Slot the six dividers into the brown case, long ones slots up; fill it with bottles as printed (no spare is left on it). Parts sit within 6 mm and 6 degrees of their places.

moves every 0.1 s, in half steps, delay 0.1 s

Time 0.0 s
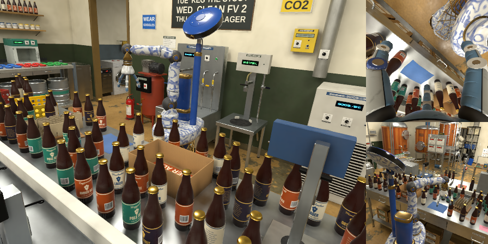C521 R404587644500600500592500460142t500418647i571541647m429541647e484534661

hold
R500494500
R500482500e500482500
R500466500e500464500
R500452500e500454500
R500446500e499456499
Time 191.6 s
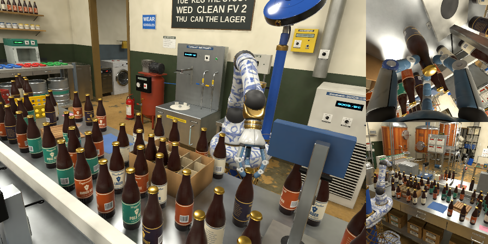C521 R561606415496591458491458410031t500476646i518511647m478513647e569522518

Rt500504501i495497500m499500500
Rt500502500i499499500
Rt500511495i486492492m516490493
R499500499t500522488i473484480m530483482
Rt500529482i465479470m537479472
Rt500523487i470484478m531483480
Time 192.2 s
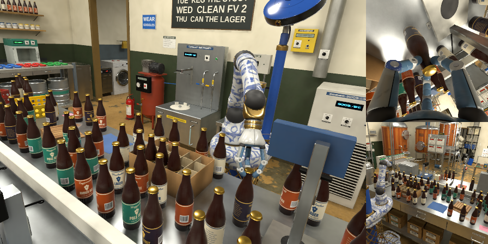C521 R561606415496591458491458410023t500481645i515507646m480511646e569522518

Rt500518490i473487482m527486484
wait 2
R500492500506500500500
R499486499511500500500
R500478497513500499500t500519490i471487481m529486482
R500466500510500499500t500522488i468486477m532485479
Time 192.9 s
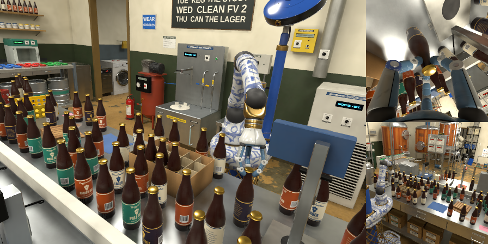C521 R561605414496593463491463408023t500482645i515507646m480510646e569523517

R500436503t500524486i465484473m535484475
R497408503501502501500t500525485i464483471m537483473
R487392510501506501500
R475392517501510501500
R456398530501518501500
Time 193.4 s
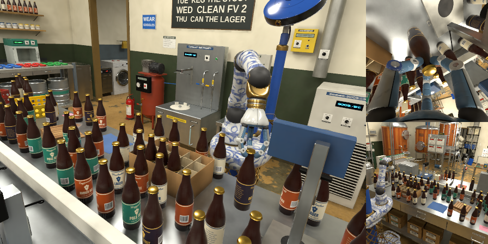C521 R559585416495594467488466407021t500483644i515507646m480511646e569522518

R438408543503526503500
R425426550503528503500
R418440554503528503500
R411450558501528504500t500523487i463484471m538483473
R407460560501528504500
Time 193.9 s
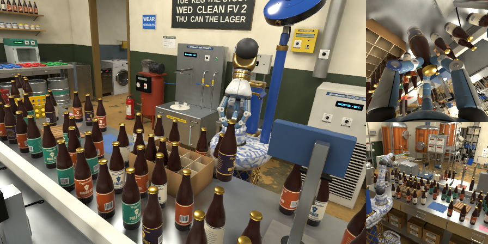C521 R541565427487595470469467411021t500483644i515507646m480511646e568519524

R406474561504530504500
R406490561504530504500
R414516556503524503500
R427536548503518503500t500522487i463484470m538483472
R452542531
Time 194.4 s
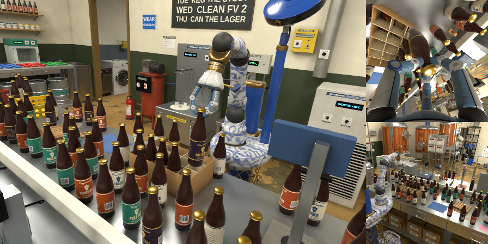C521 R515566444478595477448468421021t500484644i515508646m480511646e565517531

R477536517
R493518507
hold
Rt500521488i462484469m539483471
R501496501
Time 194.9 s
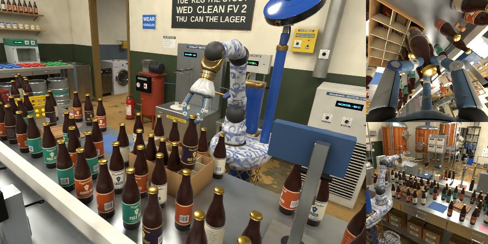C521 R512571446477595478447468421021t500484644i515508646m480511646e565517532

R501498501
R500500500
R499504499
R499506499
R499506499t500520489i461484468m540484470
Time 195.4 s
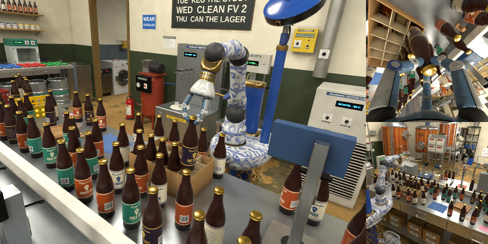C521 R512572445477595478447469421021t500484644i515508646m480511646e565517532

R500506497
R500506497
R500508500
R500508500
R500504500
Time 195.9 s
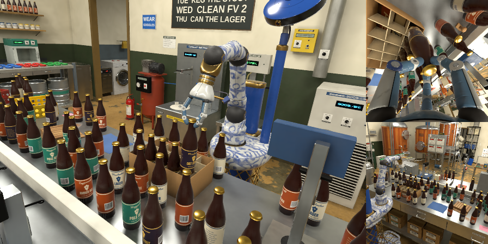C521 R512575445477595478447469421021t500484644i515508646m480511646e564517531

R503502497
R504500496t500519489i461485467
R504498496
R504496496
R504496496
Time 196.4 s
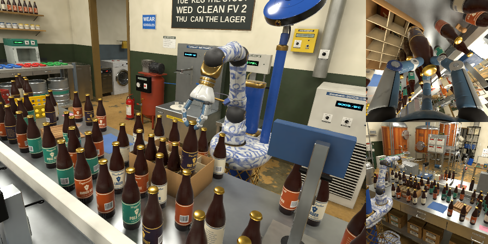C521 R512576444477595478447469421021t500484644i515508646m480511646e564518531

R504500496
R503504497t500518490i460485466m540485470
R500506500
R501506501
Ri460485467m540485471
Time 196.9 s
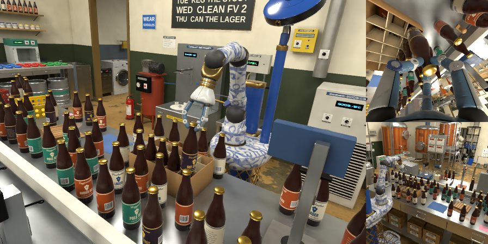C521 R513578443477595478447469421021t500484644i515508646m480511646e564518530

R501498501
hold
hold
R494506511494502497500t500517491i460486467
R490516521489502494500
R487524524487500493500
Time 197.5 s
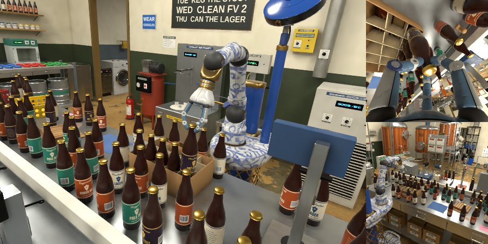C521 R512580444478594476447467422022t500483645i515508646m480512646e564517531

R489532520490500496500
R494548511494500497500
R499560504
R500564503
R501562501
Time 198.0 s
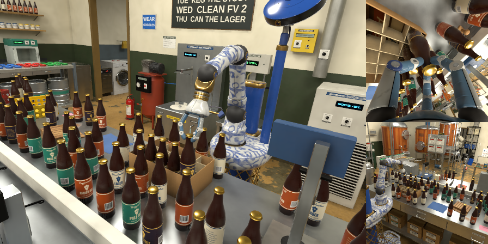C521 R510592447481593470445464424022t500483645i515508646m480512646e564516534

R501550501t500516492
R501532501
R501522501
R501516501
R500508500
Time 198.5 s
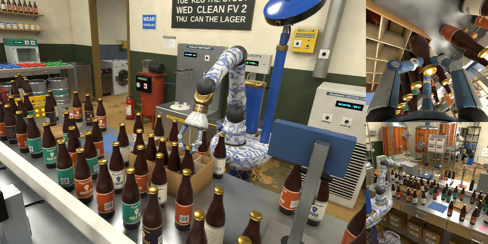C521 R510604447481593470445464424022t500483645i515508646m480512646e563517532

hold
Rt500515492i460487467
hold
R500500503t500512494i467486475m531485480
Rt500504498i487496494m512496495
Rt500499500i500501500m500501500
Rt500499500i501501500m499501500
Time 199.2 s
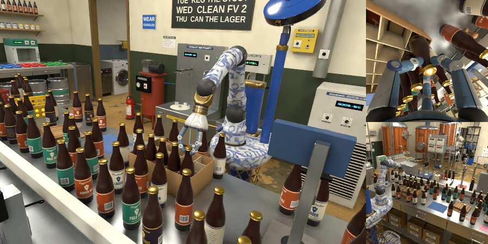C521 R510605447481593470446464424023t500482645i516508646m480511646e563518532

Rt500498500i501501500m499501500
R500500500t500498500i501500499m499501500
Rt500494500i505503499m496502499
Rt500491501i509506499m494503500
Rt500492501i509506499m496502500
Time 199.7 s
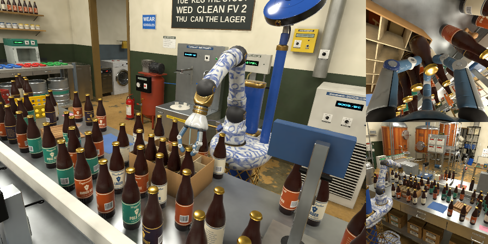C521 R510605447481593470446464424034t500477645i521511646m476514646e563518532

R500500500t500495501i505503500
Rt500497501i501501501
hold
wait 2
R500472500t500494500i504502500m496503500
R497444503
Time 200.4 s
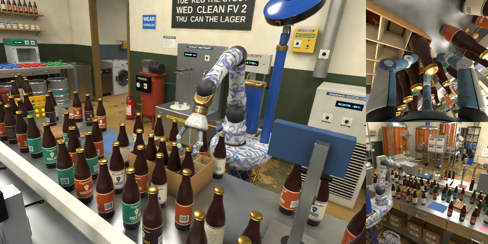C521 R510605447481593470445464424045t500470647i527516647m473515646e563518531

R485426513
R466422526500502500500
R444434543499510501500
R430452554499518501500
R420472561500520503500
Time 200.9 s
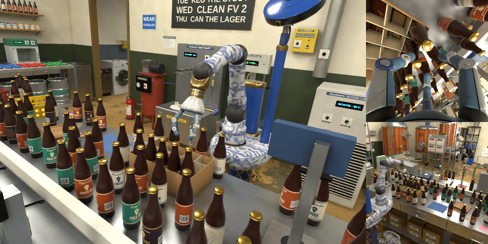C521 R502587454479593470442463427055t500464647i531518647m469518646e564516537

R415486563500520503500
R417496564500520503500
R417500564500520503500
R415504565500518503500
R417506564499518504500
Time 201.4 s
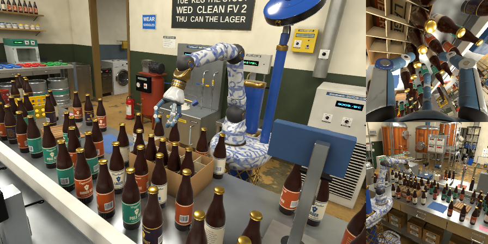C521 R482584469473593474432462437055t500464647i531518647m469518646e560516539

R417508564499518504500
R415510565499518501500
R414512564499518501500
R417512564500518503500
R418512563499518504500
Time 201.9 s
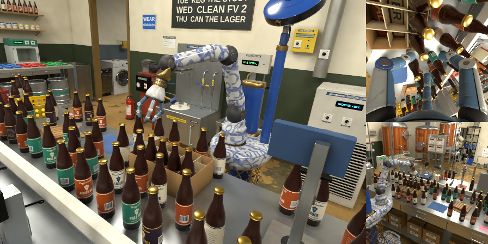C521 R460587486467592477423460449055t500464647i531518647m469518646e552518538

R418512563499516504500
R418512563499516504500
R424510557500514503500
R439508547500510503500
R455506534
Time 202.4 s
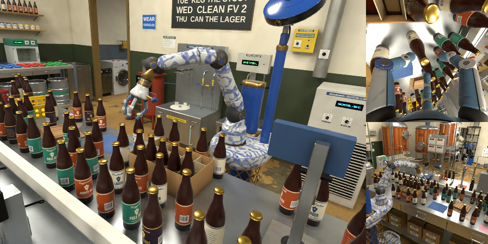C521 R437590504463591482417459462055t500464647i531518647m469518646e538525537

R476502519
hold
hold
hold
R494520492t500503500i497499500m502498500
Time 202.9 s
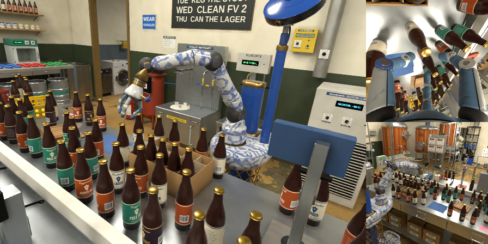C521 R432590507462591483417458463055t500464647i531518647m469518646e536526537

R489540483t500505500i495498500m503497500
R489552483t500505500i495497500m504497500
R493554490t500505500i495497500m504498500
R497550497t500505500i495497500m504498500
R500542500t500505500i495497500m504498500
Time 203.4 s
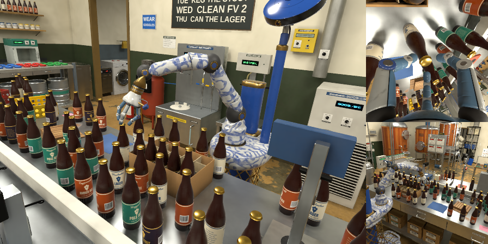C521 R430600504461591483417458463044t500470647i526515647m473515646e533528535

R500524500t500505500i495497500m504498500
Rt500505500i495497500m504498500
Rt500505500i495497500m504498500
Rt500505500i495497500m504498500
Rt500501500i495497500m499500500
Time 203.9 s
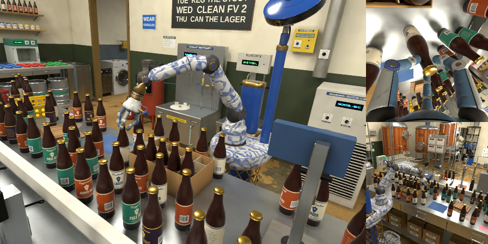C521 R430606504461591483417458463030t500478647i518511647m478513647e532529534

Rt500506498i493496497m506496498
Rt500517492i480489488m521488489
Rt500523488i474485481m529484483
Rm527485483
Rt500520489i474486482
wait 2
R499492499501500496500
R499486499504500490500
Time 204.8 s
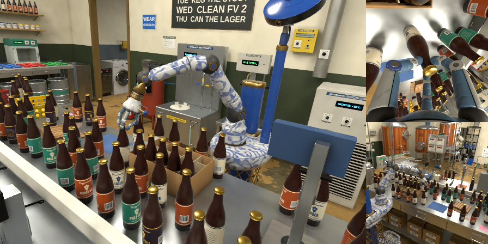C521 R430606504462591483417458463023t500481646i516508646m480511646e532529534

R497478500506500489500t500521489i472486481m529486482
R500466503504500490500t500523487i469484477m532485479
R503436503t500525485i466483473m535483475
R507410501t500526485i465482471m536482474
R516394501499494501500t500525485
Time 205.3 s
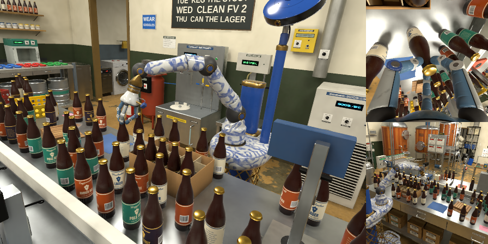C521 R430596504469594486414466461022t500483645i516508646m480510646e529532534

R525390506499486501500m536482473
R545394508497478503500
R567404510494470506500
R583418509494466506500
R593432511494464506500i464483470m536483473
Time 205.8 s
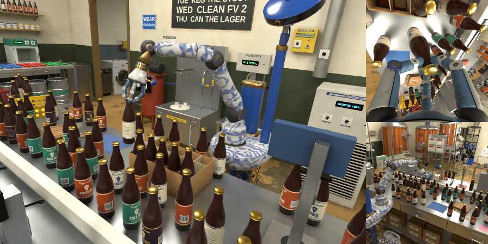C521 R441571505469592478424462448021t500483645i516508646m480510646e537524539

R596454508494462506500
R596476505493462504500
R585506500493468504500
R566530495494474503500
R541540496499484501500
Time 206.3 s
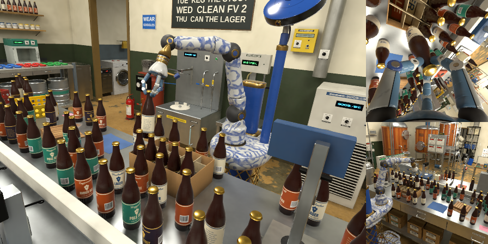C521 R464565506473589464445455430021t500484645i516508646m480511646e559515549

R520538497t500523486i463484470m537483473
R506522500
R501506501
hold
hold
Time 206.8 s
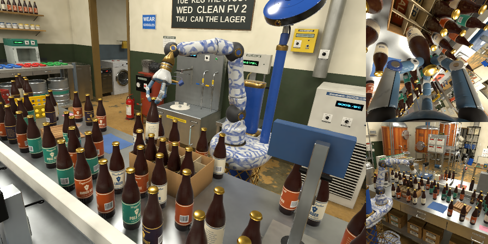C521 R468572505474589463448455427021t500484644i515508646m480511646e563514551

hold
R501500499t500522488m538483472
R501504496
R500506494
R500506494
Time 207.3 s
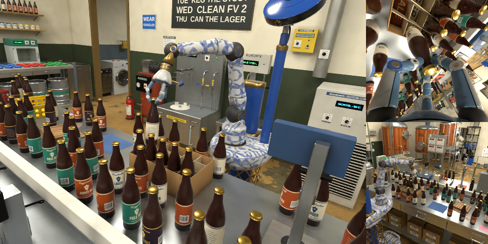C521 R468573505474589463448455427021t500484645i515508646m480511646e563514551

R500506497i462484469
R500506497
R500506497
R500506497
R500504500t500521488m539483471
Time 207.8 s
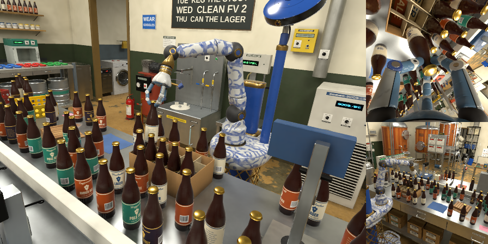C521 R468575504474589463448455427021t500484645i515508646m480511646e562514551

R499504501
R497502503
R496500504497500500500
R499500504
R501502504t500521489i461484468m539483470
